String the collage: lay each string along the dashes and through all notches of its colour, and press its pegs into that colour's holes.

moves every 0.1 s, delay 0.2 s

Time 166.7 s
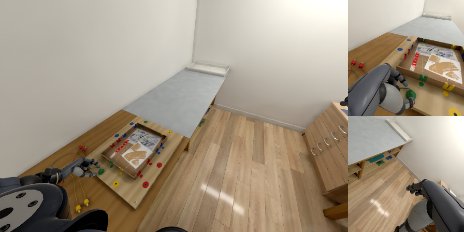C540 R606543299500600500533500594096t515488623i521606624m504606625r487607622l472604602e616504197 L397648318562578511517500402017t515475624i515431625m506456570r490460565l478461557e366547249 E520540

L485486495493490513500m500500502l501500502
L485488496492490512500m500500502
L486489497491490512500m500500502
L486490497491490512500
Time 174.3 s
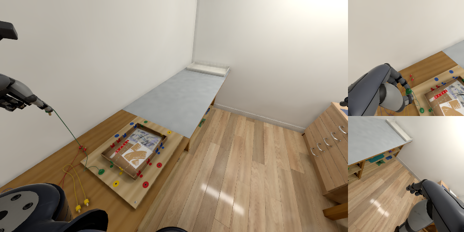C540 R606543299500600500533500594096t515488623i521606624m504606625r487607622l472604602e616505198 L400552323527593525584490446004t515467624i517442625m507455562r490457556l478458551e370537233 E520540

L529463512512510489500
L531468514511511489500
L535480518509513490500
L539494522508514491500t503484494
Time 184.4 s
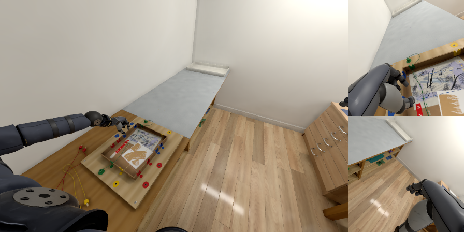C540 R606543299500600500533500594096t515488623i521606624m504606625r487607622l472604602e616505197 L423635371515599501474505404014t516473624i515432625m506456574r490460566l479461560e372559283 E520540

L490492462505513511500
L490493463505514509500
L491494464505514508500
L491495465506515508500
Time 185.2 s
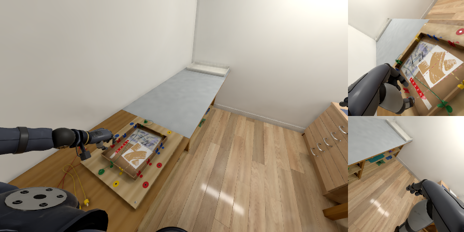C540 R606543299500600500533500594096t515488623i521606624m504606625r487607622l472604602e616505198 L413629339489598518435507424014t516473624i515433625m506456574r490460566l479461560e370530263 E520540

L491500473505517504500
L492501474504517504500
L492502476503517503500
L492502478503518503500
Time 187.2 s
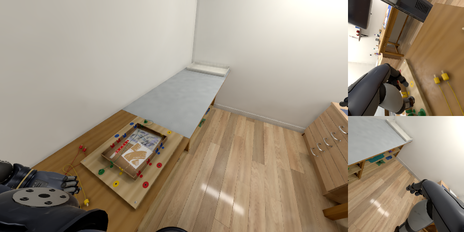C540 R606543299500600500533500594096t515488623i521606624m504606625r487607622l472604602e616505197 L398633292523587543412499548014t516473624i515433625m506456574r490460566l479461560e375517256 E520540

L493503483502518499500
L493503482502518499500
L492504482502518499500
L492504482502517499500
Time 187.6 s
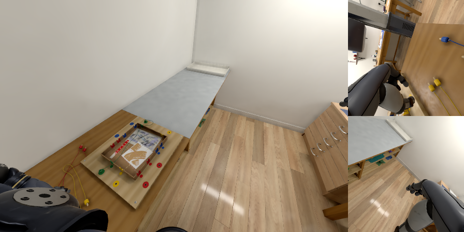C540 R606543299500600500533500594096t515488623i521606624m504606625r487607622l472604602e616505197 L395634284535585539428498570014t516473624i515433625m506456574r490460566l479461560e374519257 E520540

L493503483502517499500
L493503483502518498500
L493504483502518498500
L493504483502518498500
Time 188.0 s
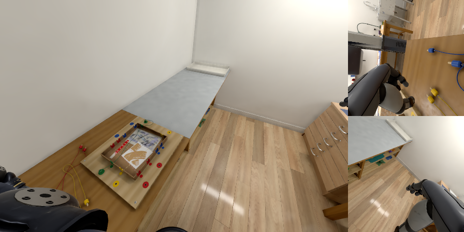C540 R606543299500600500533500594096t515488623i521606624m504606625r487607622l472604602e616505197 L392636276546583531449496586014t516473624i515433625m506456574r490460566l479461560e374520259 E520540

L493503484501518498500
L493503483501518498500
L493503483501518498500
L494504484501517497500
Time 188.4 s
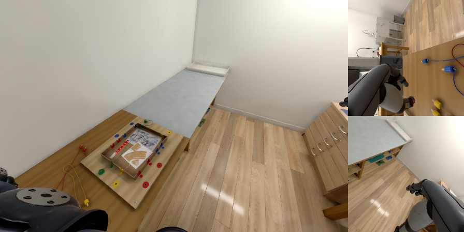C540 R606543299500600500533500594096t515488623i521606624m504606625r487607622l472604602e616505197 L389637268556580519475495597014t516473624i515433625m506456574r490460566l479461560e373522261 E520540

L494505484500517497500
L493506484500517496500
L494509486499517495500
L494512487497517494500
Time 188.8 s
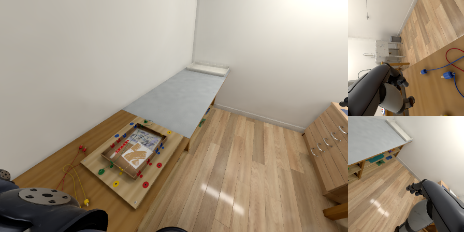C540 R606543299500600500533500594096t515488623i521606624m504606625r487607622l472604602e616505197 L386639260563577504501494600014t516473624i515433625m506456574r490460566l479461560e373523263 E520540

L495514489495516493500
L495516491494515492500
L496517491494514492500
L497516492494513493500
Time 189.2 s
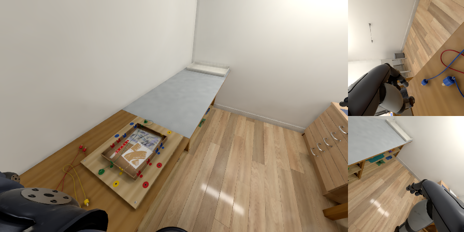C540 R606543299500600500533500594096t515488623i521606624m504606625r487607622l472604602e616505198 L384643253569571484526496597014t516473624i515433625m506456574r490460566l479461560e371530268 E520540

L498510495496508496500
hold
hold
hold
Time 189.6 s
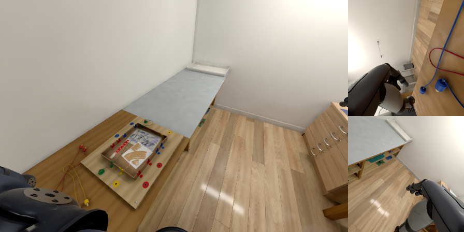C540 R606543299500600500533500594096t515488623i521606624m504606625r487607622l472604602e616505197 L383649249572561466542500591014t516473624i515433625m506456574r490460566l479461560e370541273 E520540

L503509500
L505518499
L506522499500501500500
L506519499
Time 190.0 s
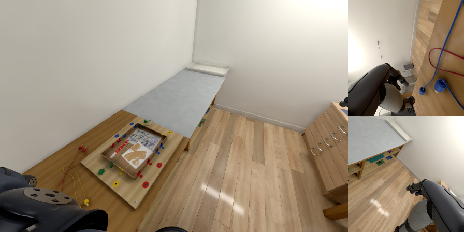C540 R606543299500600500533500594096t515488623i521606624m504606625r487607622l472604602e616505198 L383651249571561466543500591014t516473624i515433625m506456574r490460566l479461560e369542274 E520540

L504511499
hold
L500500500
hold
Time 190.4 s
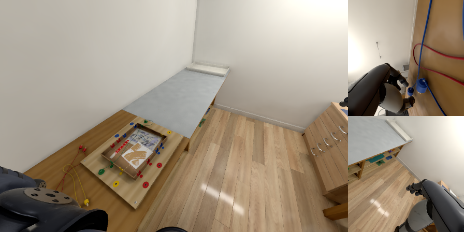C540 R606543299500600500533500594096t515488623i521606624m504606625r487607622l472604602e616505197 L386658248571561466543500590014t516473624i515433625m506456574r490460566l479461560e369549276 E520540

hold
L499502501
L499504501t500496500i500504500
Lt499495500i500505500
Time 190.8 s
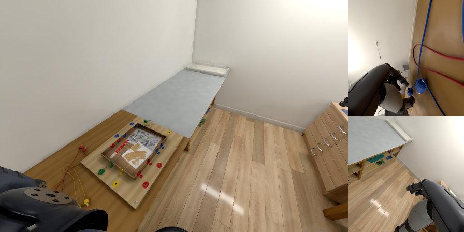C540 R606543299500600500533500594096t515488623i521606624m504606625r487607622l472604602e616505197 L385659249571562466543500590014t516473624i515433625m506456574r490460566l479461560e369549276 E520540

L500502500t499495500i500505500
Lt500495500i500505500
Lt500495500i500505500
Lt501495500i501506500
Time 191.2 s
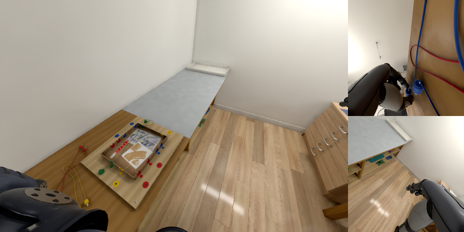C540 R606543299500600500533500594096t515488623i521606624m504606625r487607622l472604602e616505197 L385660249571561466543500590007t514468625i515437626m506456574r490460566l479461560e369550276 E520540

Lt501497499i501505499
L499499501t501492497i502510496m500500498r500500498l500500498
L496490502t502485494i503516493m500500497r500500497l501500497
L493479503500499501500t502483494m500500497
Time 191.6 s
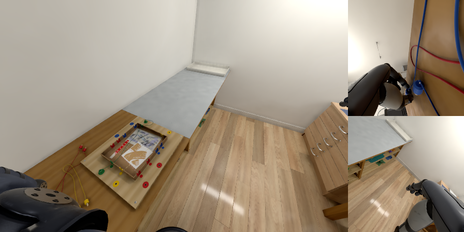C540 R606543299500600500533500594096t515488623i521606624m504606625r487607622l472604602e616505197 L385660249571561466543500590004t515467625i515439626m506456574r490460566l479461560e369550276 E520540

L492475503500494502500t501489497i501509498m500500497r500500497l501499497
L491475503499490504500t501492498i501507498m500500497r500500497e500479487
L492479502497486506500m500500497r500500497l500500498e501482490
L493484502497484507500m500500497r500500497l500500498e501488494
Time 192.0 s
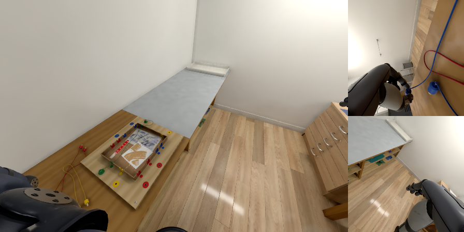C540 R606543299500600500533500594096t515488623i521606624m504606625r487607622l472604602e616505197 L382651250571563470538501593003t515466624i516440626m506456570r490460562l479461556e369543274 E520540

L493487502496484507500m500500497l500500498
L494487503495484506500m500500497r500499497l500499498
L495487503494483505500
L494486503494483505500m500500497l500499498
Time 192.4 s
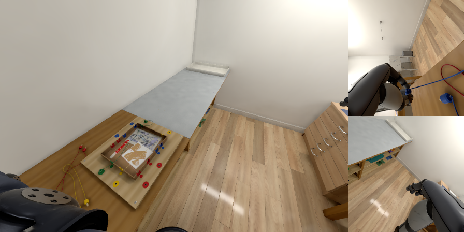C540 R606543299500600500533500594096t515488623i521606624m504606625r487607622l472604602e616505197 L379644252570569483515510598003t515466624i516440625m507456567r491460559l479460553e370537270 E520540

L494487503494484505500r499499499
L494488504493484504500
L494488505492483504500
L495489507492483503500m500499499r500498499l500499500
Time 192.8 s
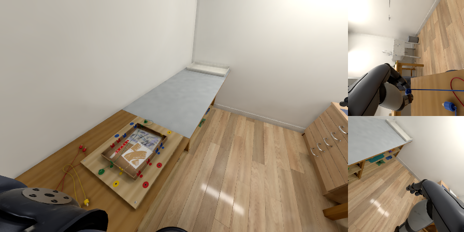C540 R606543299500600500533500594096t515488623i521606624m504606625r487607622l472604602e616505198 L376639254567574493489519597003t515466624i516440625m507456564r490459557l478459551e370534269 E520540

L497491512493484503500
L500493519493484503500
L503495527493483502500
L506497533493483502500
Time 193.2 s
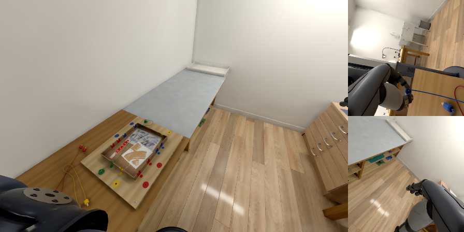C540 R606543299500600500533500594096t515488623i521606624m504606625r487607622l472604602e616505198 L374634259564577501463529589004t515466624i516440625m507455563r490457556l478458551e370534270 E520540

L506499535493483502500t501491497i501509497
L506499535493483501500i501508498
L507499535494483501500t501490497i501510497
L507499535493483501500t502488496i502512496
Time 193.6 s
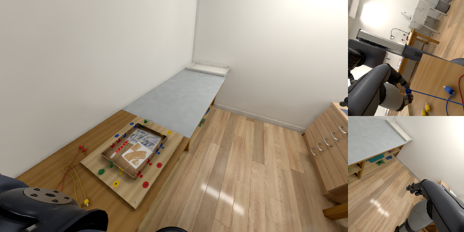C540 R606543299500600500533500594096t515488623i521606624m504606625r487607622l472604602e616505197 L376633273560580509441536572004t515466624i516440625m507455563r490457556l478458551e370536271 E520540

L507498535493483500500t502487496i503514495
L507498534493483499500t502485495i503516494
L506499533493483499500t502483494i503517493
L506499533494483499500t502482494i502518493
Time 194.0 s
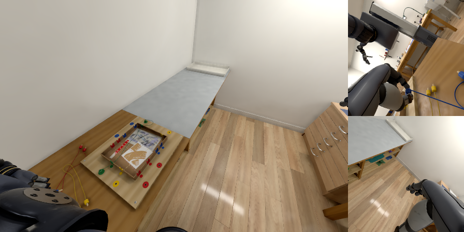C540 R606543299500600500533500594096t515488623i521606624m504606625r487607622l472604602e616505197 L379632289556581515425543550003t515466624i516440625m507455563r490457556l478458551e370539272 E520540

L506498532494483499500t502485495i502515495
L507499529493483499500t502483494i502516494
L507500527493483499500t502482494i503517494
L506499526493483499500
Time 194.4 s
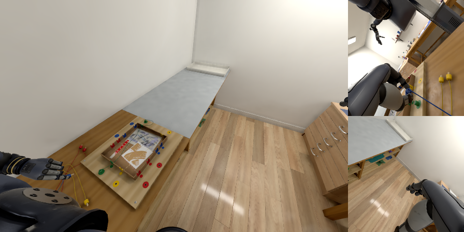C540 R606543299500600500533500594096t515488623i521606624m504606625r487607622l472604602e616505197 L381632304553582520416548525003t515466624i516440625m507455562r490457556l478458551e370541274 E520540

L506500525493483499500t502484494i502516494
L506500524493483500500t502490497i501511496
L506500523493483500500t502488496i501513495
L505500522492483499500t501490497i501511497
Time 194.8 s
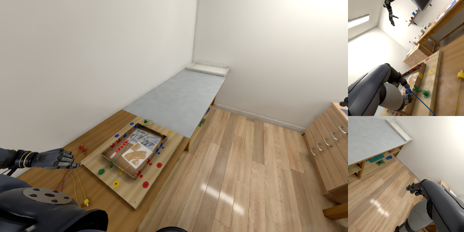C540 R606543299500600500533500594096t515488623i521606624m504606625r487607622l472604602e616505197 L384632315549584524414551497003t515465624i516440626m507455562r490457556l478458551e370542274 E520540

L505500521492483499500t501491497i501509497
L505501521492484500500t501492498i501508498
L505501520492484499500
L505501519492484499500i501509497e499498496
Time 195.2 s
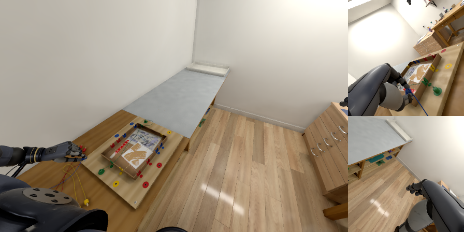C540 R606543299500600500533500594096t515488623i521606624m504606625r487607622l472604602e616505197 L386633325543587525419549469004t515466624i516440626m507455562r490457556l478458551e370540273 E520540

L504502518491484499500t501490497i502511496
L504502518491484498500t500491498i501509497
L504502518491485497500
L504502518491485497500
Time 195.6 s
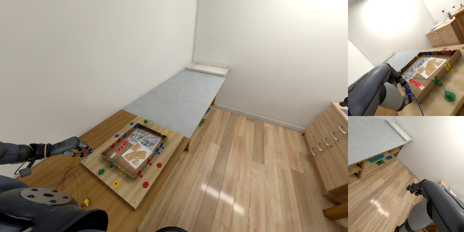C540 R606543299500600500533500594096t515488623i521606624m504606625r487607622l472604602e616505198 L388634334539589523431545444004t515466624i516440625m507455562r490457556l478458551e370539272 E520540

L504502518491484497500
L504502518491484496500
L504502518491485495500
L504502518492485494500
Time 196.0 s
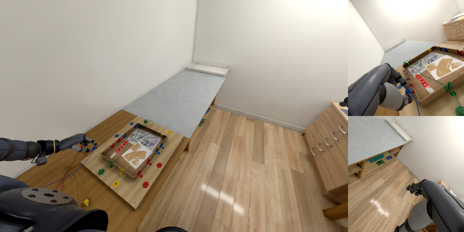C540 R606543299500600500533500594096t515488623i521606624m504606625r487607622l472604602e616505197 L389635342539590519449539423004t515466625i516440625m507455562r490457556l478458551e370538273 E520540

L503502519493485494500
L503503519493485494500
L504503518493485493500
L504503518493484492500
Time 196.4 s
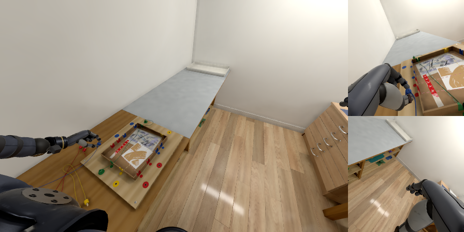C540 R606543299500600500533500594096t515488623i521606624m504606625r487607622l472604602e616505197 L391636350543588517471532410004t515466625i516440625m507455562r490457556l478458551e370540274 E520540

L504503519494484492500
L503503518495485492500
L503503518495485491500
L503503519496485491500
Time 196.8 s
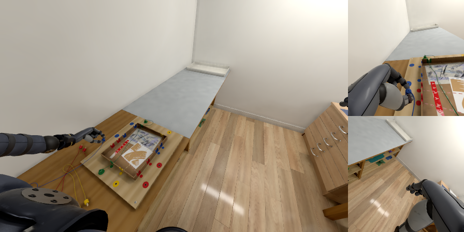C540 R606543299500600500533500594096t515488623i521606624m504606625r487607622l472604602e616505197 L393637358550584519497524403004t515466625i516440625m507455562r490457556l478458551e370543275 E520540

L503504519496485491500
L503505520496485491500
L501511522495485493500
L500517525493486495500
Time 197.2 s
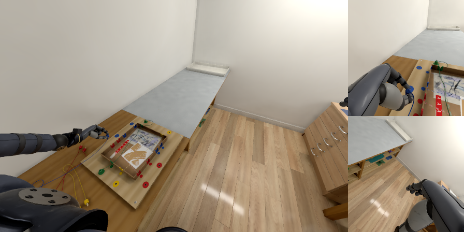C540 R606543299500600500533500594096t515488623i521606624m504606625r487607622l472604602e616505197 L395639367556578526522516404004t515466625i516440625m507455562r490457556l478458551e370548277 E520540

L499520523491488497500t501490497i501510497
L497519518491491499500t501487496i502513496
L496512511494495501500t502485495i503515495
L497503505498498501500t502490497i502510497
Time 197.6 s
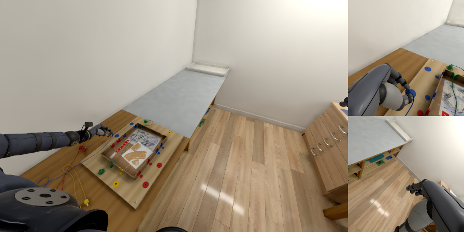C540 R606543299500600500533500594096t515488623i521606624m504606625r487607622l472604602e616505197 L395646376557577528542503409004t515466625i516440625m507455562r490457556l478458551e371557281 E520540

Lt501491497i501509497
hold
L500500500t501490497i501510497
L504501502499500500500t501488496i502512496
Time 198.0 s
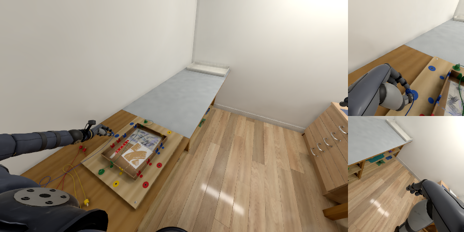C540 R606543299500600500533500594096t515488623i521606624m504606625r487607622l472604602e616505198 L394648379555579527544500410004t515466624i516440625m507455562r490457556l478458551e371560283 E520540

L508502505
L508502505498500500500
L505502504
L504501503e501502503
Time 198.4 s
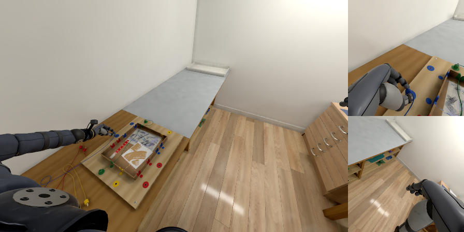C540 R606543299500600500533500594096t515488623i521606624m504606625r487607622l472604602e616505197 L396649380555579527545499411003t515466624i516440625m507455562r490457556l478458551e372561283 E520540

L502500503499501500500e501500504
L501500503e501499504
L501503501e500500503
L501504500
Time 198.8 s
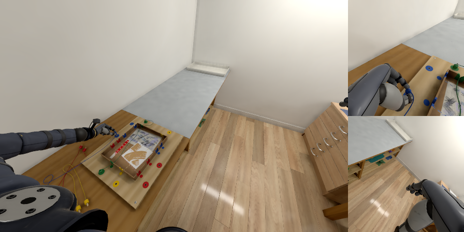C540 R606543299500600500533500594096t515488623i521606624m504606625r487607622l472604602e616505197 L397649381555580526544498410003t515466624i516440625m507455562r490457556l478458551e372562285 E520540

L500505499
L500505499
L500506500500500500500
L500506500t501487496i502513496
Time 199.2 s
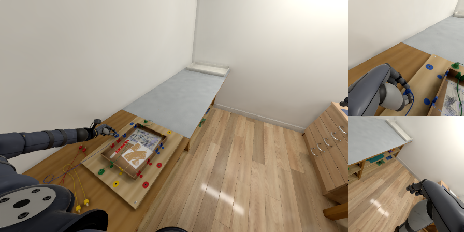C540 R606543299500600500533500594096t515488623i521606624m504606625r487607622l472604602e616505197 L397651381555580525544497410003t515466624i516440625m507455562r490457556l478458551e373563286 E520540

L500506500t501485495i502515495
Lt502482494i503518493
Lt502480493i504520492
Lt502477492i504523491
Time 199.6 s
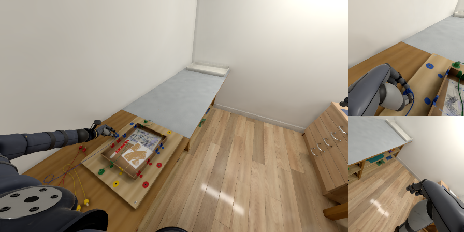C540 R606543299500600500533500594096t515488623i521606624m504606625r487607622l472604602e615505198 L397652381555580525544498410003t515466624i516441625m507455562r490457556l478458551e373564286 E520540

Lt502475490i504525489
hold
L500502500t502472488i502527487
L500504500t504465483i506534481
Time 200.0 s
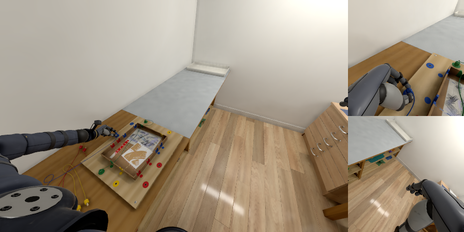C540 R606543299500600500533500594096t515488623i521606624m504606625r487607622l472604602e616505198 L397652381555580525544497410002t515465624i517441626m507455562r490457556l478458551e373564286 E520540

L500506499t505464482i507535481
L500509499i507535480
L501512499t505464482
L501514498
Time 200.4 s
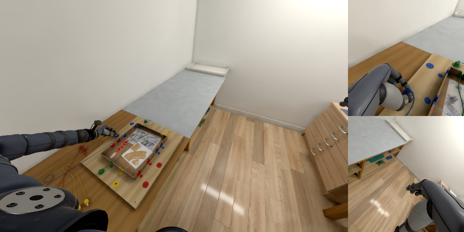C540 R606543299500600500533500594096t515488623i521606624m504606625r487607622l472604602e615505198 L397653381555580525544498410002t516465624i516441625m507455562r490457556l478458551e373565286 E520540

L501516498
L501513498
hold
hold
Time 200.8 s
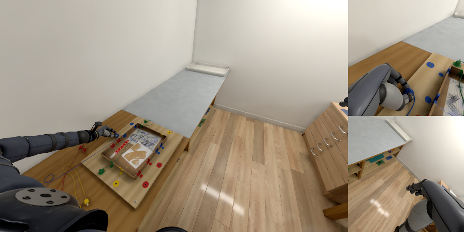C540 R606543299500600500533500594096t515488623i521606624m504606625r487607622l472604602e615505198 L397654382555579526544499410002t516465624i516441625m507455562r490457556l478458551e373567286 E520540

L501506498499500500500
L500501499500500500500t502470487i505529486m500500502r500501501l500501501
L500500499t500489495i501511495m500503504r500502503
L500498498t499505500i499494500m500501509r500503506l501503505
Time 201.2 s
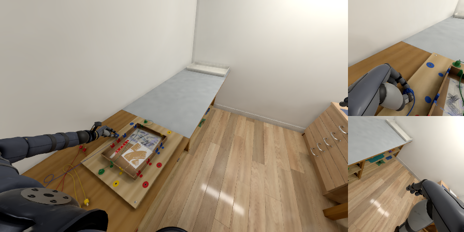C540 R606543299500600500533500594096t515488623i521606624m504606625r487607622l472604602e615505198 L397654381555579526544499410002t516465624i516441625m507455562r490457556l478458551e373567285 E520540

L496489496t499509500i499491500m500501506r500502508l501502507
L491478493500501501500t499510500i499491500
L490476487500507504500t500506500m499500502r500499503
L492480482499512506500t500501500i500499500r500500502l500500501
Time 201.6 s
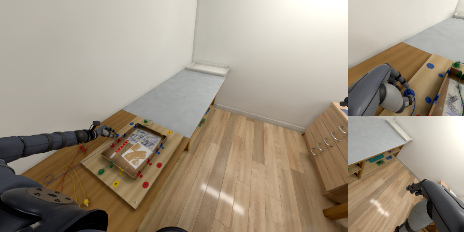C540 R606543299500600500533500594096t515488623i521606624m504606625r487607622l472604602e616505197 L396651380555579526544499410011t515471624i515434625m507457570r490460564l479461557e372565284 E520540

L494486480498515508500m500500502r500500501l500500501
L495490479499516509500m500500503
L496492479501516509500t500496499i500503499m500500502
L496492479501516509500t500499500i500501500e498485490
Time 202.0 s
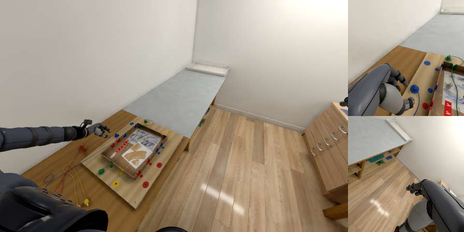C540 R606543299500600500533500594096t515488623i521606624m504606625r487607622l472604602e616505197 L392643372550585515527501404015t515474624i515431625m506457572r490460566l478461559e371552282 E520540

L496492479501516509500t501496499i501504499r500500499l501500499e499485491
L496492479502516509500t501491498i501510498m500500497r500500497l501500498
L496493479503517509500t502486496i502514496l501500497
L496492480504517508500t500505501i499495501m500499501r500500501l500500501
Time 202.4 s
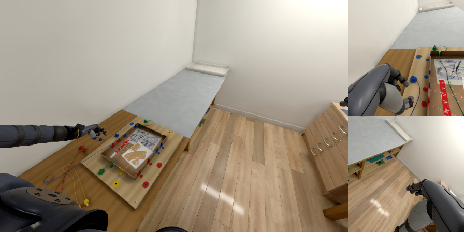C540 R606543299500600500533500594096t515488623i521606624m504606625r487607622l472604602e616504198 L390639362540591506503506400010t515471623i516434624m506457574r490460565l479461559e370545278 E520540

L496492479504516508500i498491503m500500502
L497493479504516507500t499510503m500500502
L496493479504516507500m500500501
L496492479505516507500
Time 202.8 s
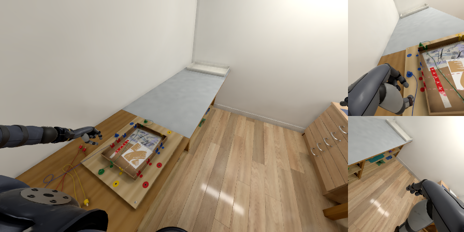C540 R606543299500600500533500594096t515488623i521606624m504606625r487607622l472604602e616504197 L388636353529596503477510403012t516472624i515434625m506457573r490460566l479461559e370538274 E520540

L497492479506516506500
L497493479506517506500
L496494479506517506500
L496495479506516505500
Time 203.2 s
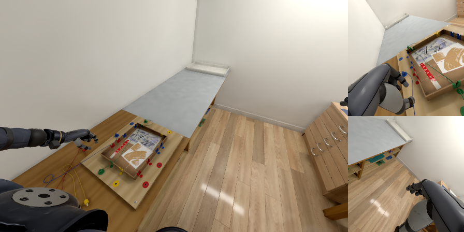C540 R606543299500600500533500594096t515488623i521606624m504606625r487607622l472604602e616504197 L387633344520598505453514413014t515474624i515433626m506457574r490460566l479461559e370534268 E520540

L496495480506516504500
L496495480506517504500
L495495480506517504500
L495497481506517503500
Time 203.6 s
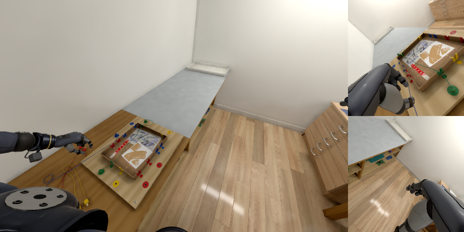C540 R606543299500600500533500594096t515488623i521606624m504606625r487607622l472604602e616504198 L385631335514598511431517430014t515474624i515433626m506457574r490460566l479461559e370531263 E520540

L495497481506517503500
L496498481506517503500
L496498482506517503500
L496499482506518502500
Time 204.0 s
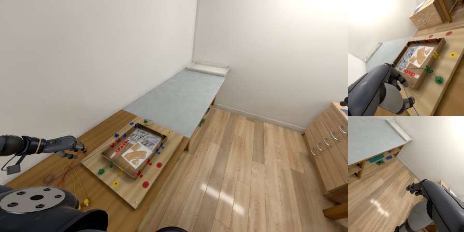C540 R606543299500600500533500594096t515488623i521606624m504606625r487607622l472604602e616505197 L382629326512598517415519452014t515474624i515433626m506457574r490460566l479461559e370530259 E520540

L496499483505518502500
L496500483505517502500e498504495
L495501483505517502500
L495501483505517501500
